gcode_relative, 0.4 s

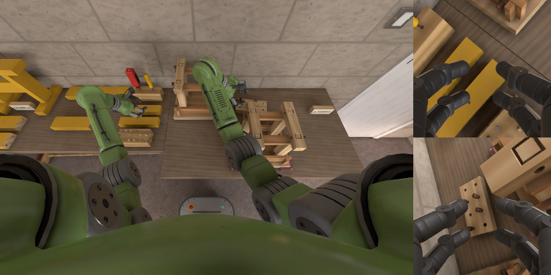R 592 -162 268, 20 -67 -72, -79 33 -52, 28, tips 18 -22 146, 18 22 147, -18 21 146, -18 -22 147. L 582 341 200, 50 -25 -83, -73 -63 -25, 27, tips 19 21 147, 18 -21 147, -18 -21 147, -18 21 147. Base. Head 0 63. Camera 96 2 817, 45 0 -89, 0 -100 0

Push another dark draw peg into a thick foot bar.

T1 G91 G1 X71.3 Y-34.9 Z-22.7 A23.9 B-5.3 C-7.2 S27.8
T2 G91 G1 X0.4 Y-0.1 Z-0.2
